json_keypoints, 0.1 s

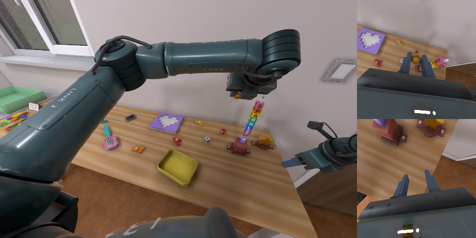R 467 -306 103, 31 20 -93, 56 -83 1, 42. L 543 -71 312, 72 4 -70, 6 -100 0, 26. Base. Head 16 38. Camera 112 24 497, 76 22 -61, 28 -96 0
{"right": {"points": [429.9, -330.3, 214.9, 450.0, -280.6, 103.1, 484.6, -331.9, 103.7]}, "left": {"points": [457.0, -76.4, 395.4, 544.3, -94.1, 311.8, 541.7, -48.5, 312.0]}, "base": [0.0, 0.0, 0.000], "head": [0.279, 0.656]}

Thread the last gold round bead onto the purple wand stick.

{"left": {"points": [448.0, -121.0, 411.2, 535.4, -140.6, 328.5, 534.5, -97.5, 328.5]}, "base": [0.0, -0.1, 0.000]}
